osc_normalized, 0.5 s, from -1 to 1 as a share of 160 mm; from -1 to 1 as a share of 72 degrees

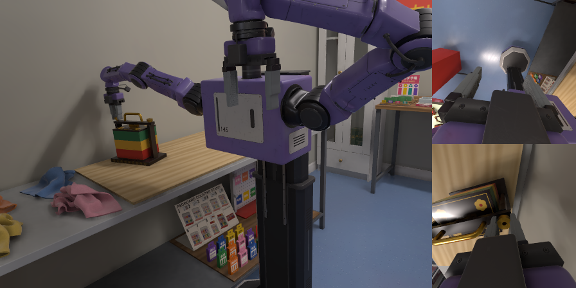R 111 -849 235, 0 0 -100, 27 -96 0, 27. L 350 240 409, 0 0 -100, 0 -100 0, 94. Base. Camera 846 646 510, -66 -70 -28, -71 70 -8

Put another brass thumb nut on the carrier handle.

[0.000, 0.003, -0.001, 0.002, -0.006, -0.793, 0.99, 0.000, 0.000, 0.000, 0.000, 0.000, 0.000, -1.00, 0.000, 0.000, 0.000]
